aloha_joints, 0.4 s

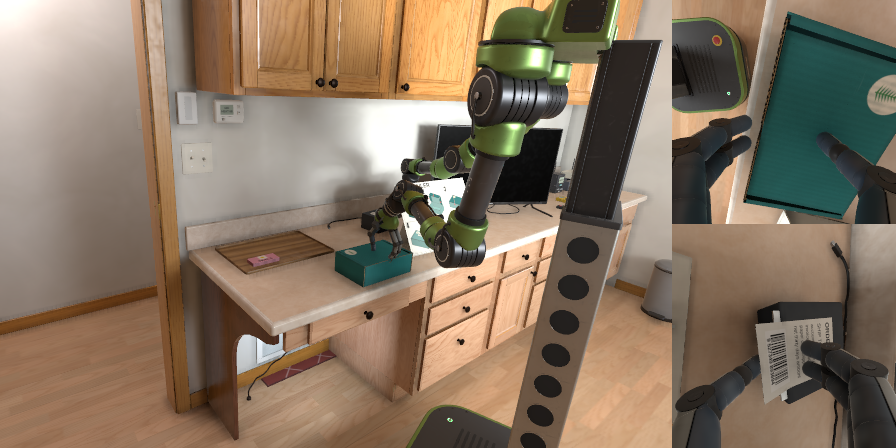R joints 36 46 35 5 -92 -31, 657 -555 853, 55 10 -83, 83 -17 53, 34, tips 0 -26 145, 12 25 147, -12 25 147. L joints -44 8 97 -23 -71 -145, 464 -89 865, 1 0 -100, 99 -16 1, 64, tips 0 41 145, 12 -40 146, -12 -40 147. Torso joints 661. Base. Camera -102 1164 1413, 49 -81 -32, -84 -54 5
[-0.765, 0.132, 1.700, -0.402, -1.235, -2.523, 0.51, 0.000, 0.041, 0.145, 0.012, -0.040, 0.146, -0.012, -0.040, 0.147, 0.623, 0.804, 0.605, 0.088, -1.607, -0.548, 0.27, 0.000, -0.026, 0.145, 0.012, 0.025, 0.147, -0.012, 0.025, 0.147, 0.661, 0.000, 0.000, 0.000]

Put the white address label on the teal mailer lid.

[-0.765, 0.132, 1.700, -0.402, -1.235, -2.523, 0.51, 0.000, 0.041, 0.145, 0.012, -0.040, 0.147, -0.012, -0.040, 0.147, 0.622, 0.807, 0.612, 0.088, -1.616, -0.545, 0.28, 0.000, -0.027, 0.145, 0.012, 0.025, 0.147, -0.012, 0.025, 0.147, 0.661, 0.000, 0.000, 0.000]
